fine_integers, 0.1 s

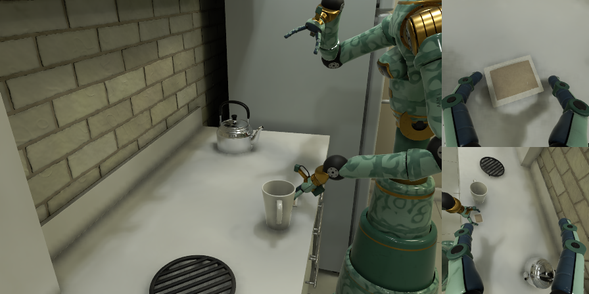R 335 37 429, 42 70 -57, 88 -17 43, 83, tips 0 -50 96, 0 49 97. L 326 209 17, 69 -16 -71, -23 -97 0, 67, tips 0 39 96, 0 -39 97. Camera 199 1107 565, 32 -86 -39, -94 -33 -5
33526,3712,42889,-18264,-18618,-13191,8320,0,-4950,9645,0,4898,9687,32558,20876,1723,28051,-3285,11593,6707,0,3940,9636,0,-3857,9667

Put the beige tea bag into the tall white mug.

33534,3724,42884,-18260,-18618,-13205,8320,0,-4950,9645,0,4898,9687,32510,20947,1241,28055,-3276,11588,6747,0,3915,9629,0,-3886,9663
